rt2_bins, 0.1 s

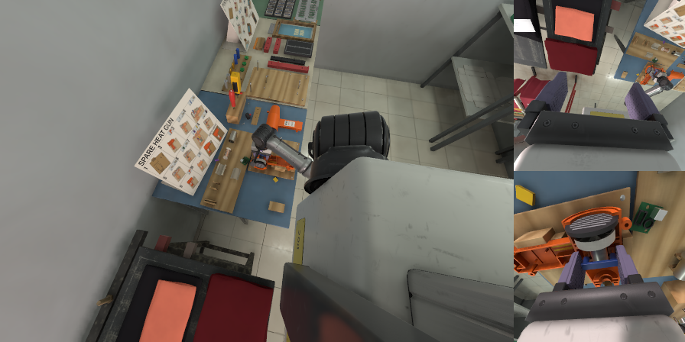R 214 -450 928, 0 0 -100, 100 -5 0, 51. L 454 118 1521, 0 0 -100, 0 -100 0, 94. Base. Head -80 69. Camera 170 -55 1710, 6 -36 -93, -98 -17 0

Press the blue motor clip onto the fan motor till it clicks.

0 128 128 127 129 129 128 144 128 128 128 128 128 128 0 128 128 128 128 128
